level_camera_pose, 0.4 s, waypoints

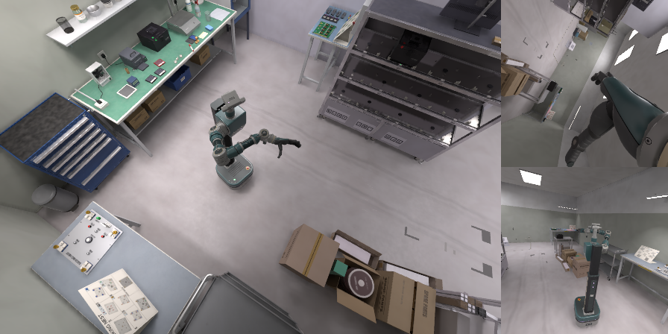R 278 1232 671, 48 23 -85, 87 1 49, 96, tips 15 -36 107, 21 130 106, 4 130 108, -12 131 105, -31 125 83. Base. Camera 2585, 1 91 42, 100 -1 0
R570808418548523415587501549096t500500500i500500500m500500500r500500500l500500500 B500500500

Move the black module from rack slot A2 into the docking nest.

R569808417548523415587501550096 B505503505
